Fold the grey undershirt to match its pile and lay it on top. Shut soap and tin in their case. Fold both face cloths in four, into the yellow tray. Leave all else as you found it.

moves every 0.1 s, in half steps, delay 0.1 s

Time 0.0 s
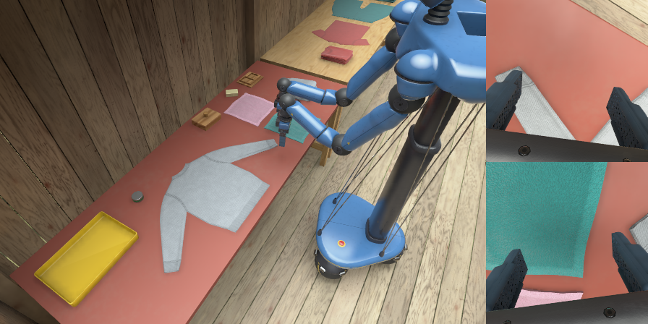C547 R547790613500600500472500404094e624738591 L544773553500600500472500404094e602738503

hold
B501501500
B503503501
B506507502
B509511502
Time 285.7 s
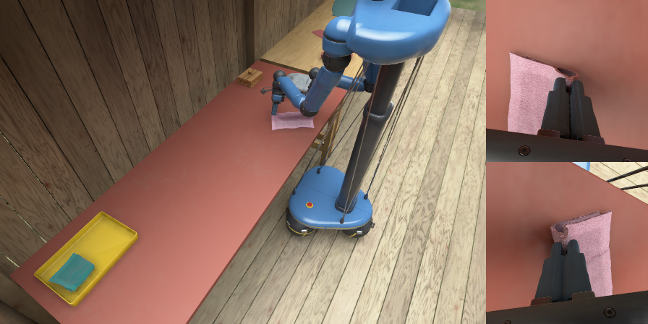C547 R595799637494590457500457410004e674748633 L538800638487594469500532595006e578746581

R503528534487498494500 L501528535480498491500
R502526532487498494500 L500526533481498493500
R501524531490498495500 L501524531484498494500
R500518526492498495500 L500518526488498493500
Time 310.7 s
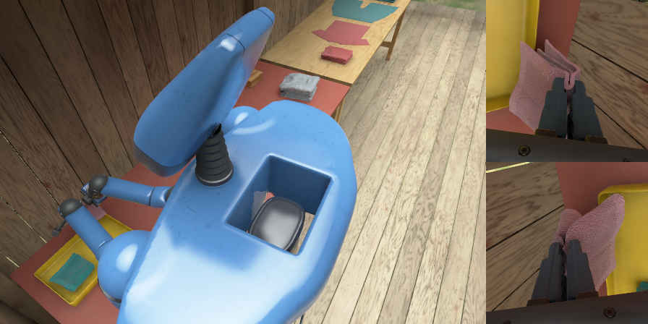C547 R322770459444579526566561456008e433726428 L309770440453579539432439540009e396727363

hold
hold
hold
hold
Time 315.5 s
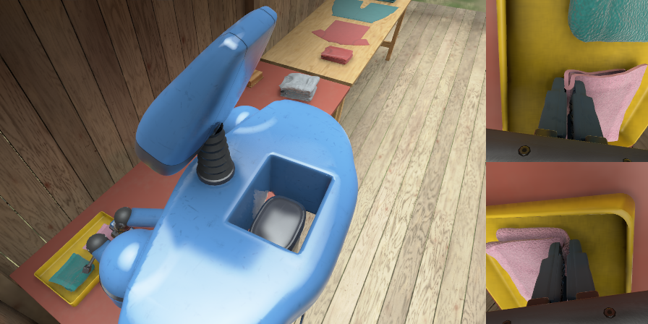C547 R351805434460591515576541450008e453741418 L338805414470591530422459546009e416744344

hold
hold
R502502499499500498510 L499500498497500499510
R503500498499500498517 L500500496497500499516
R504498495 L503498494498500497500
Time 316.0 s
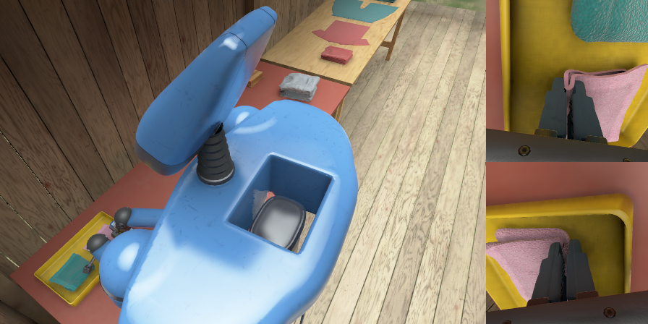C547 R351805433461591514577541450008e453741418 L339805414470591529422459547009e416745344

R508494493498500497521 L505492493498500497513
R510482492497500495500 L510482492495500496500
R510472492498500492500 L512474493493500495500
R508470493498500492500 L509468495494500494500
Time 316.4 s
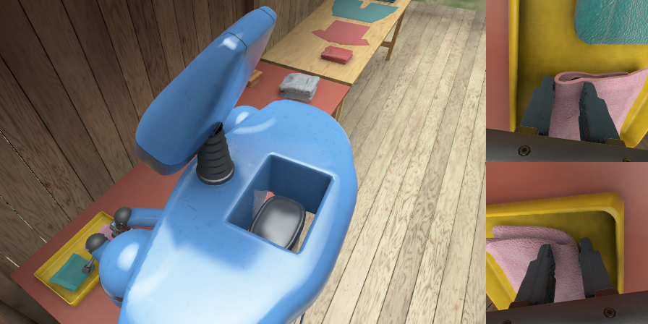C547 R352804432463592513577539450029e453742418 L340804412472592527421462548030e416745344

R505470497498500492500 L503470498494500494500
R503476498 L502476499495500496500
R500482500498500497503 L501482502498500497500
R500490500 L500490500
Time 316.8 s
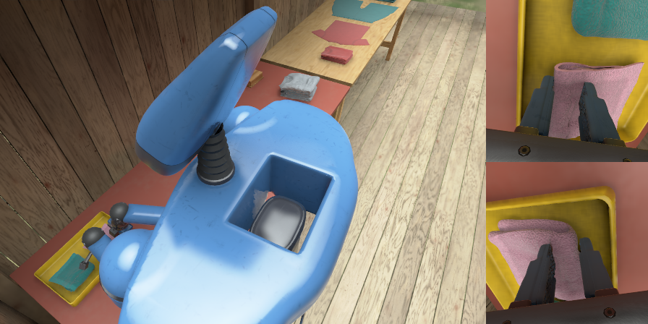C547 R354798431468594512579534449029e452741418 L341797412475594523419467549030e415744345

hold
L502500499
hold
hold
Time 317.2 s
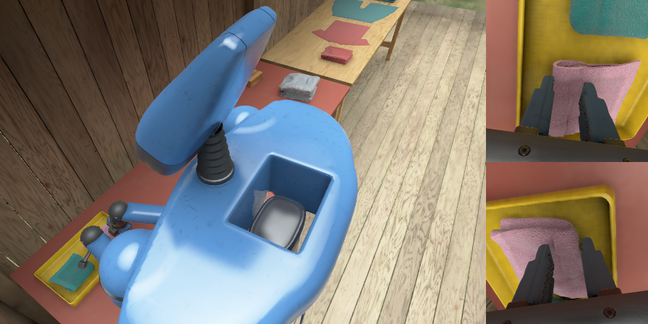C547 R354796431469594511580533449032e452741418 L341796412476594523419468549030e415744345

hold
hold
hold
L499500498
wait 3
R511486503498500497508 L503484489497500499510
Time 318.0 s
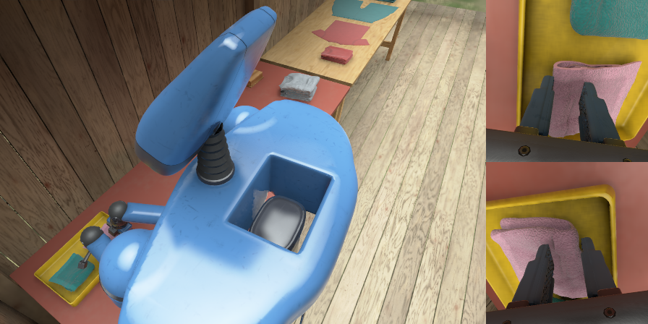C547 R354796431469594511580533449032e452741418 L341796412476594523419468549030e415744345

R527470508499500494522 L505470476495500498525
R542460513501500493500 L507460464494500497500
R554456518500502491537 L509456454493500495530
R565462526500502491500 L511460446493498495500
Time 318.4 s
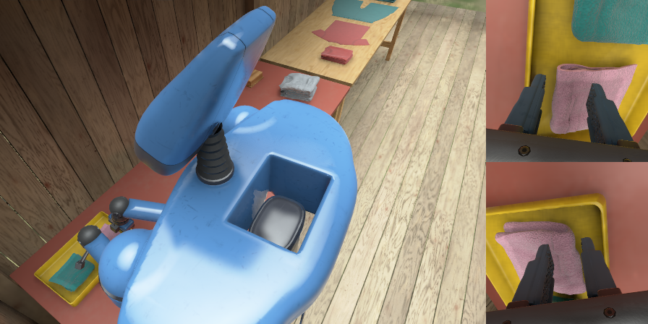C547 R359791433472595511581530449034e455742419 L342791407478595520419470550054e416745343

R575472532500500491534 L513472440493498495515
R580480538500500491500 L512480436494500497500
R582484541501500493514 L513482433494500497509
R583486543501500493500 L513486433494500497500
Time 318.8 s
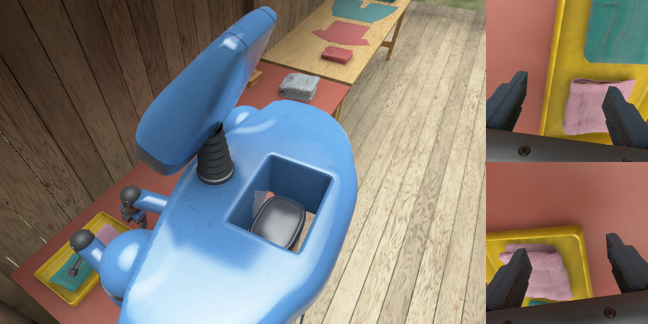C547 R374784440478597511582524448083e464746420 L344784394480597515418475551083e418746339

R585488542501500493500 L514488435495500498500
R585490542 L517490436496500497500
R584492540500502496500 L519490439496500497500
R585494537499502494500 L521492443496500497500
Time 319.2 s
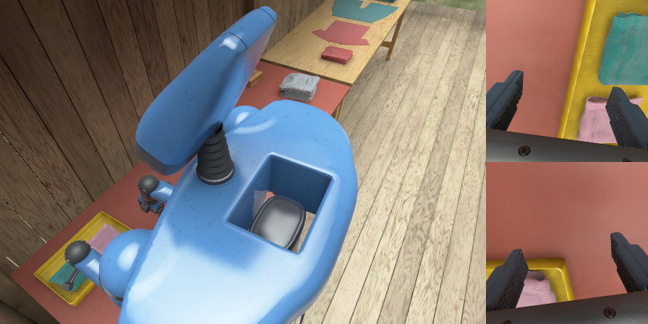C547 R393781449482598511583521449092e476749420 L348781379482598512417479552092e423749333

R584494536 L522492444498500497500
R579494534498500497500 L523494446498500497500
R572496531 L521496452
R559498524 L518496462498500497500
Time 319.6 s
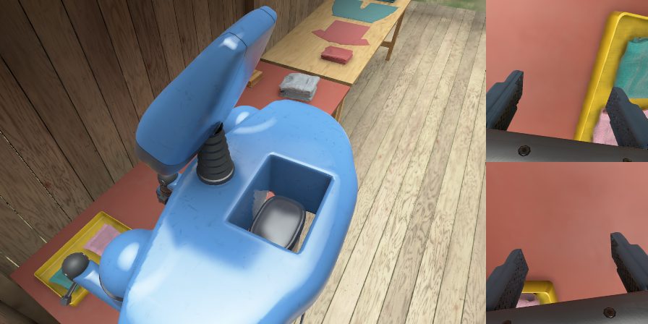C547 R411780457484598510583518448092e487751419 L352779367484598510417481552092e428750327

R542498518501500497500 L513498474
R521498509 L507500487
hold
hold
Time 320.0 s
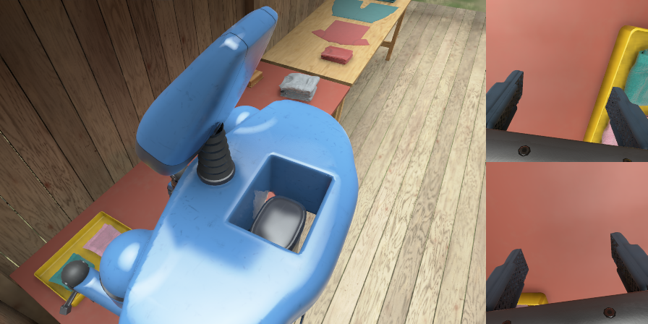C547 R421779461485598509583517448092e492752416 L356779361486599510417483552092e432751325

hold
R500500500 E498500
E483494
E456482
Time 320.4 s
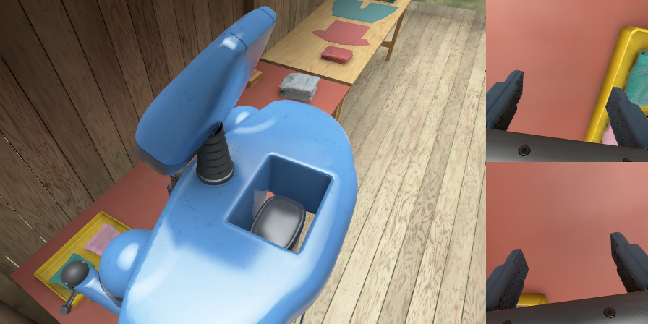C547 R420779461486599510583517448092e492752417 L355779361486599509416483552092e432751325

E423468
E392455
E370445
E360441
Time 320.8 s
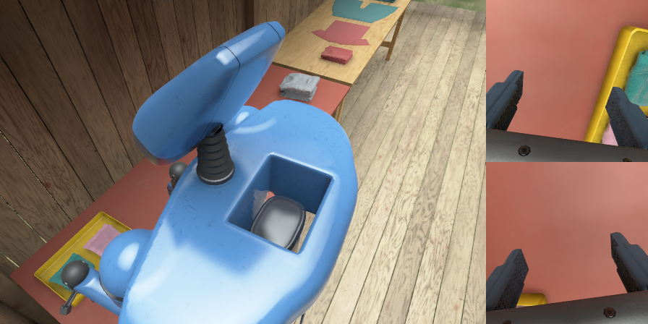C547 R421779461486599510583517448092e492752417 L355779361486599509416483552092e432751325

E362442
E378449
E405460
E440475
